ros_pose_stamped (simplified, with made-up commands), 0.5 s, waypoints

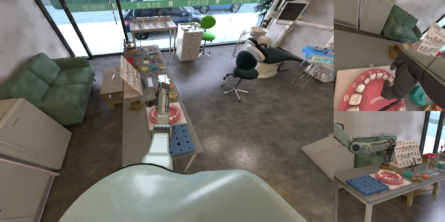R 676 -307 79, -12 -3 -99, 87 48 -13, 25, tips 22 25 131, 23 85 130, 8 53 85, -13 50 76. Base. Head -35 52. Camera 93 -43 835, 51 -35 -78, -57 -82 0
pose: {position: {x: 0.6761, y: -0.3068, z: 0.0792}, orientation: {x: -0.510, y: -0.858, z: 0.046, w: 0.045}}
gripper: {position: 0.0248}
thumb: {thumb_x: 0.0223, thumb_y: 0.0251, thumb_z: 0.1307}
index: {index_x: 0.0228, index_y: 0.0851, index_z: 0.1302}
middle: {middle_x: 0.0082, middle_y: 0.0530, middle_z: 0.0852}
ring: {ring_x: -0.0133, ring_y: 0.0497, ring_z: 0.0758}
base: {forward: 0.0000, left: 0.0000, turn_left: 0.000}
head: {pan: -0.604, tilt: 0.900}

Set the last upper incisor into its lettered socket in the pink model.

pose: {position: {x: 0.6224, y: -0.3029, z: 0.1385}, orientation: {x: -0.563, y: -0.824, z: 0.043, w: 0.049}}
gripper: {position: 0.0316}
thumb: {thumb_x: 0.0220, thumb_y: 0.0215, thumb_z: 0.1315}
index: {index_x: 0.0215, index_y: 0.0913, index_z: 0.1323}
middle: {middle_x: 0.0074, middle_y: 0.0530, middle_z: 0.0883}
ring: {ring_x: -0.0133, ring_y: 0.0487, ring_z: 0.0798}
base: {forward: -0.0001, left: 0.0000, turn_left: 0.001}
head: {pan: -0.602, tilt: 0.900}
